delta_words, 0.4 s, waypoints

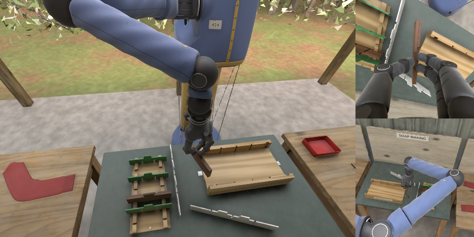R 94 594 400, 7 100 0, 88 -6 48, 2, tips 0 -11 176, 15 14 177, -15 14 177. Base. Camera 1605, 1 71 70, 100 -2 0

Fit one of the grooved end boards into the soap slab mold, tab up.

R right 56 down 11 away 1 tipnear 1 cw 16 close 2t500517492i500487495m500486495 B500500500
